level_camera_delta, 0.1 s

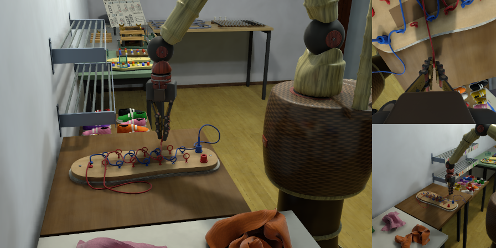R -73 509 1199, 1 100 -1, -99 1 11, 5. Camera 556, 0 37 93, 100 -1 0

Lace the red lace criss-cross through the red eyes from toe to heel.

R506506534501510501495
